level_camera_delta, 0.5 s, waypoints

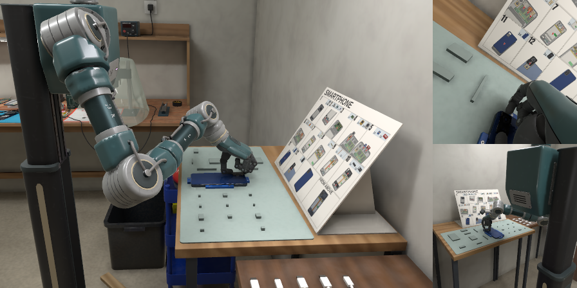R 77 444 971, 4 100 5, 100 -4 4, 18, tips 17 24 107, 17 69 108, 6 45 64, -10 42 57, -22 41 52. Base. Camera 1306, 1 33 94, 100 -2 0

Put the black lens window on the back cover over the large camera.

R500502500501500500485t500502499i501498499m500500501r500500500l501499501 B500500500
